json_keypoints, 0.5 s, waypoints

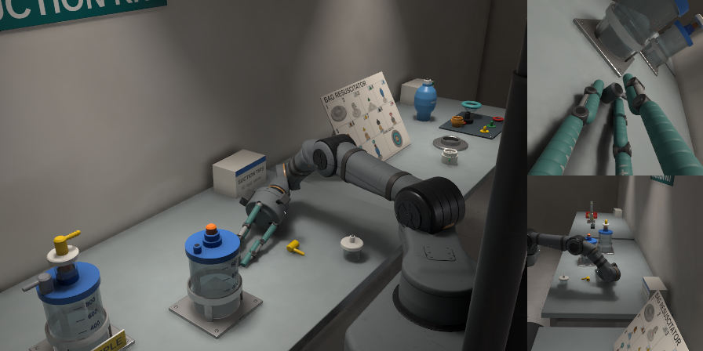R 550 -20 24, -16 94 -30, -4 29 95, 36. Camera -172 782 740, 56 -71 -42, -79 -61 -2
{"arm": {"points": [569.1, -132.9, 59.4, 551.4, -28.1, -3.0, 549.3, -11.6, 50.6]}}

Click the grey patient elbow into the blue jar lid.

{"arm": {"points": [571.1, -145.6, 86.7, 555.9, -51.9, 6.6, 550.7, -25.0, 64.9]}}
